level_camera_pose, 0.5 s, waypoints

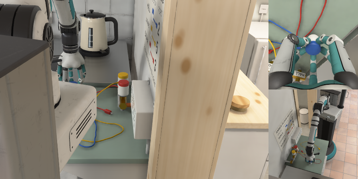R -230 564 1099, 0 100 0, 32 0 95, 34, tips 0 -24 146, 22 -7 146, 15 21 146, -16 22 146, -24 -7 145. Base. Camera 625, 3 46 89, 100 -6 0
R442641525500600500532500595034t500500500i500500500m500500500r500500500l500500500 B500500500

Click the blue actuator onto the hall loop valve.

R447625535500600503562498578020t500530480i461512469m475466468r525465467l539512470
